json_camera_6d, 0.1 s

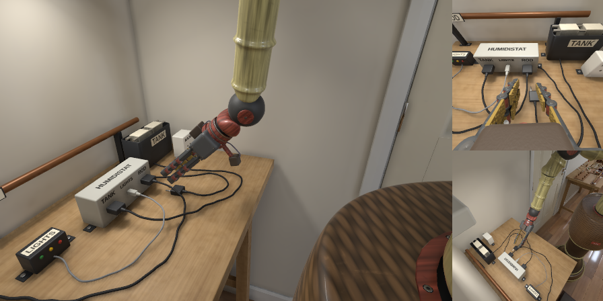R -141 52 726, -67 53 52, 30 -44 84, 39. Camera 470, -2 -89 -45
{"arm": {"position": [-0.141, 0.052, 0.726], "rotation": [-0.677, -0.722, -0.141, 0.299, -0.445, 0.844], "gripper": 0.039}}

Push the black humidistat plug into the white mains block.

{"arm": {"position": [-0.125, 0.055, 0.742], "rotation": [-0.678, -0.720, -0.146, 0.289, -0.444, 0.848], "gripper": 0.047}}
